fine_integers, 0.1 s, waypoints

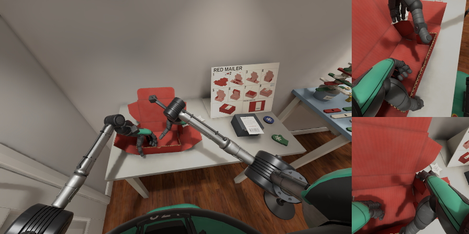R 464 -34 95, -11 34 -93, 76 -58 -30, 96, tips 15 -37 106, 21 130 107, 4 132 107, -12 131 105, -31 125 83. L 413 77 31, -46 -9 -89, -65 71 26, 69, tips 18 -3 124, 21 -89 126, 4 -85 125, -11 -81 120, -27 -84 109. Base. Head -8 46. Camera 97 -12 607, 66 -10 -75, -14 -99 1
46433,-3442,9465,-25070,-11900,-622,9600,1525,-3650,10604,2067,12961,10695,411,13155,10706,-1235,13095,10466,-3072,12521,8314,41314,7659,3112,10295,-24584,-1352,6891,1819,-271,12422,2084,-8864,12558,412,-8460,12508,-1109,-8123,11994,-2711,-8403,10885,0,0,0,-1397,8023

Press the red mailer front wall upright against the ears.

45489,-2891,9096,-25100,-11682,-1550,9600,1524,-3634,10626,2065,13011,10612,374,13037,10781,-1228,13110,10456,-2975,12531,8299,40819,8061,2010,10239,-24401,-1748,6779,1497,-484,12434,2079,-8808,12555,380,-8580,12467,-1298,-8376,12141,-2795,-8461,10935,6,-15,-3,-1359,8013
